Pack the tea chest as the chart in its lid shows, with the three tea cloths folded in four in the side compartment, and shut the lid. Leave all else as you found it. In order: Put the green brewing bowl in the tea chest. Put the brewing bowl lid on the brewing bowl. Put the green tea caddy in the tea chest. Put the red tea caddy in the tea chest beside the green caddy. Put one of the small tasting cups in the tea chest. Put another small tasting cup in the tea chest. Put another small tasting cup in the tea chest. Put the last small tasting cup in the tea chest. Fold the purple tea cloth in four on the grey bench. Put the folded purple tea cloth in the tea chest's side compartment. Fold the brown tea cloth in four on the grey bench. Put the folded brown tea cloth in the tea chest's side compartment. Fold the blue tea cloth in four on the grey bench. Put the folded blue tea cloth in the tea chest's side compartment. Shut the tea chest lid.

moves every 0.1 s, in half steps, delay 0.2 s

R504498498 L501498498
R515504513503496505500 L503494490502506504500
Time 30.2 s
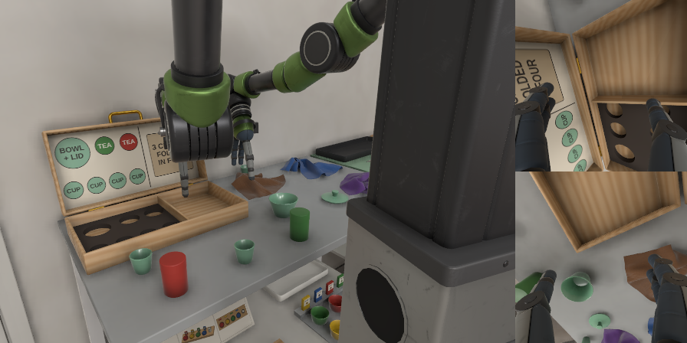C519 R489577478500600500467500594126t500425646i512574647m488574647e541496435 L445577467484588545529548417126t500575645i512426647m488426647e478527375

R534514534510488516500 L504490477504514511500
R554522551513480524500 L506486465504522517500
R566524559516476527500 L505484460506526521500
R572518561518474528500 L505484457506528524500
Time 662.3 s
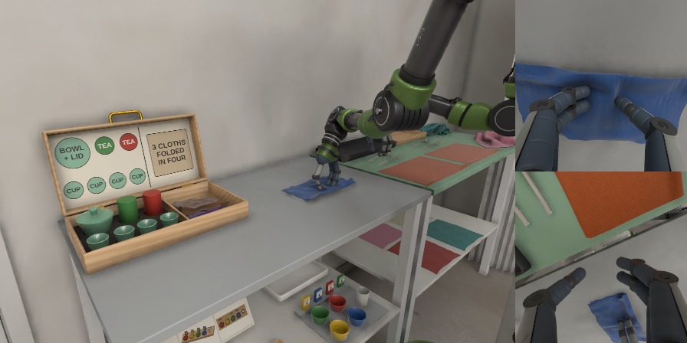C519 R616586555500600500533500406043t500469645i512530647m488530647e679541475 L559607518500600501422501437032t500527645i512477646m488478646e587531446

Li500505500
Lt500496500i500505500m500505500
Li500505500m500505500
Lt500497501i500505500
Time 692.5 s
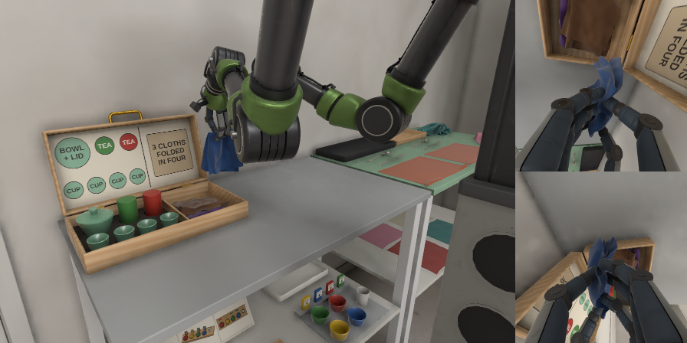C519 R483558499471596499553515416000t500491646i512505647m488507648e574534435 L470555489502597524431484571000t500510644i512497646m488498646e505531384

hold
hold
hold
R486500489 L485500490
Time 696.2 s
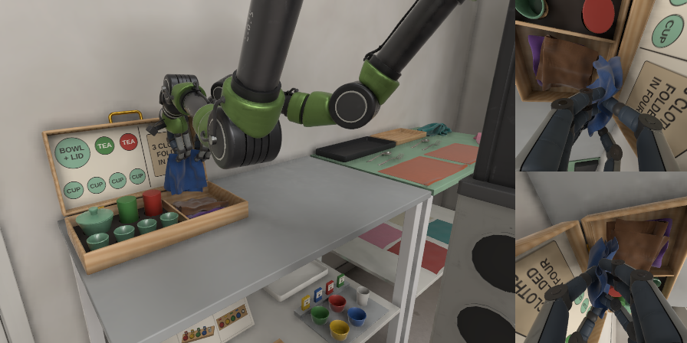C519 R454572491471596501554517417000t500491646i512505647m488507648e557526436 L442569481501597526432482571000t500510644i512497646m488498646e496531380

R515528488502500501500 L515526488502500501500
R514526485503500502500 L515528484
R515524484 L516524482503500502500
R516522482503500502500 L518524480502498504500
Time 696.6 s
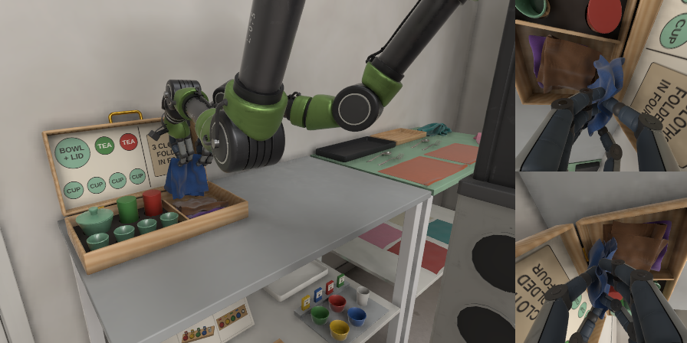C519 R456575489471596501553517417000t500491646i512505647m488507648e559527435 L444573480501597526432482571000t500510644i512497646m488498646e497532378

R516522482503500502500 L518524480502498504500
R518522480503500502500 L518522480503500502500
R516520479503500502500 L519522479503500502500
R516518479502500504500 L520518477505500503500
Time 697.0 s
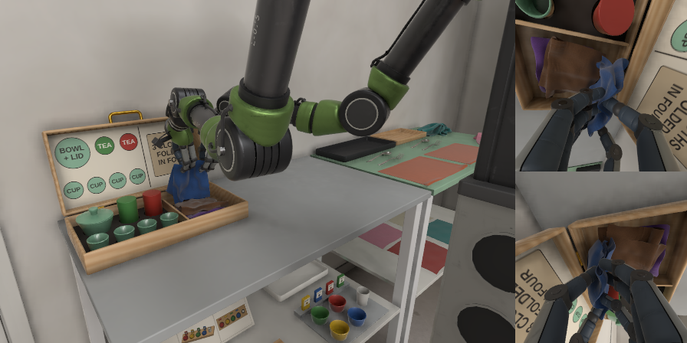C519 R459580486470595503553520417000t500491646i512505647m488507648e563530432 L446577477499596528431480570000t500510644i512497646m488498646e500535373

R519518479504502505500 L521518475
R519516479 L521518475503500502500
R519514479505500503500 L520516477503500502500
R513510484503500502500 L515512484
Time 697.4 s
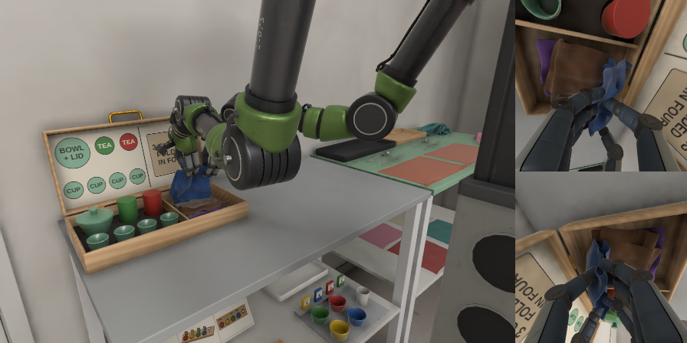C519 R461583483468594505552522418000t500491646i512505647m488507648e567532429 L449580473498595530432477569000t500510644i512497646m488498646e503537368

R508506491
hold
hold
hold
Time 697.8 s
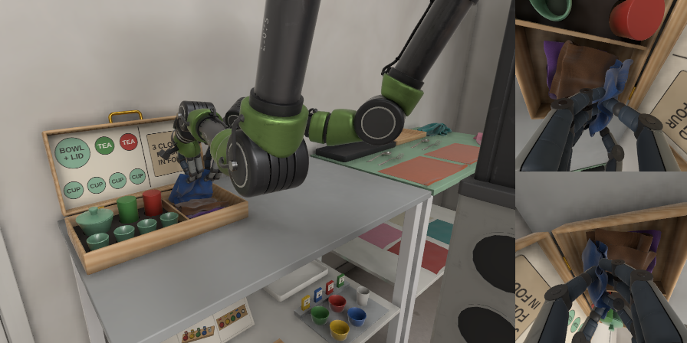C519 R463584481467594506552524418000t500491646i512505647m488507648e569534428 L451582471497595531432476569000t500510644i512497646m488498646e505538366

L501498498
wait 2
R508502491 L508502491501500503500
R514504483502500501500 L515506484502500504500
R520508477503500502500 L521510475504500505500
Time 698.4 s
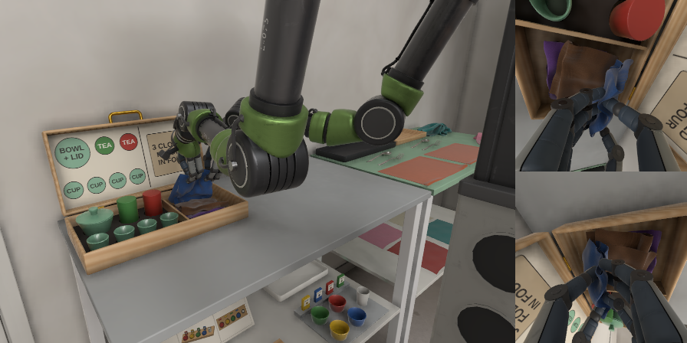C519 R463584481467594506552524418000t500491646i512505647m488507648e569534427 L451582471498595531432476569000t500510644i512497646m488498646e505538365

R522510474504500505500 L522512474505498503500
R521514475504500505500 L522514474505498503500
R520514477504500505500 L524516475505500503500
R520516477 L521516475
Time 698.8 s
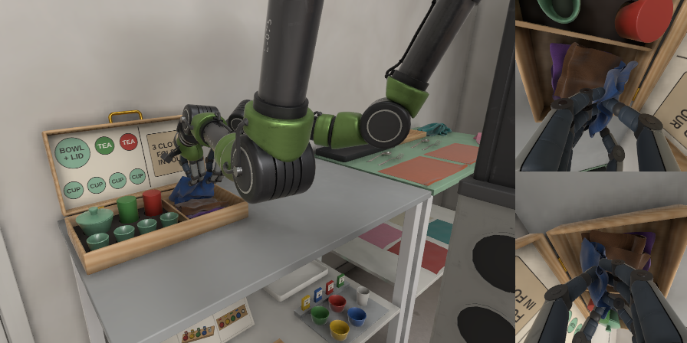C519 R465586479466594507552525418000t500491646i512505647m488507648e572535425 L453584468495595532432473569000t500510644i512497646m488498646e507539361

R520516477503500502500 L521518475505500503500
R520518477505500503500 L521518475
R519518479 L521520475505500503500
R519518479505500503500 L520520477504500505500
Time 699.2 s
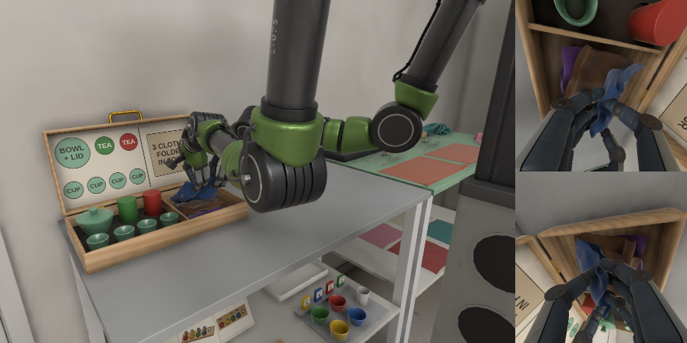C519 R468588475464593509551528419000t500491646i512505647m488507648e577537423 L456586465494594534433471568000t500510644i512497646m488498646e510540356

R518518480504500505500 L520520477
R516520479504502505500 L519522479504500505500
R518520480504502505500 L519524479505498503500
R515522481505500503500 L518526480505500503500
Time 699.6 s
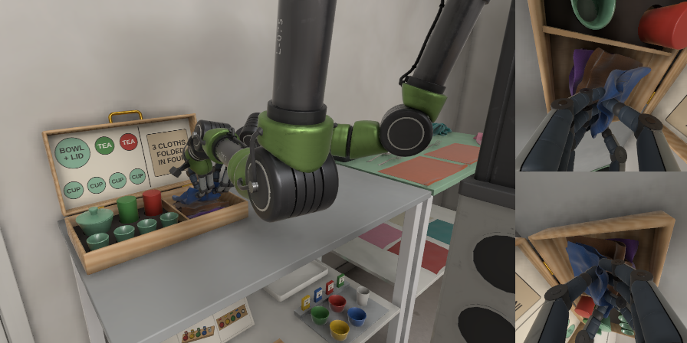C519 R470591472462592511550531419000t500491646i512505647m488507648e581538421 L459590461492593536433468567000t500510644i512497646m488498646e513541351

R514522483505500503500 L516526482505500503500
R510516488 L512518489
hold
hold
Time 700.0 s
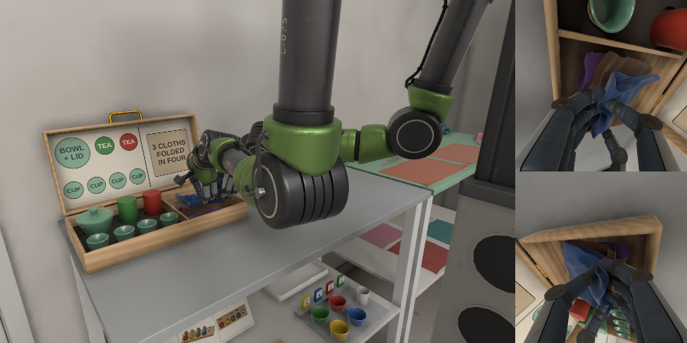C519 R473595469460591514549534420000t500491646i512505647m488507648e585539419 L462594458490592539434465566000t500510644i512497646m488498646e515541346

L501500498
R501500498
hold
hold
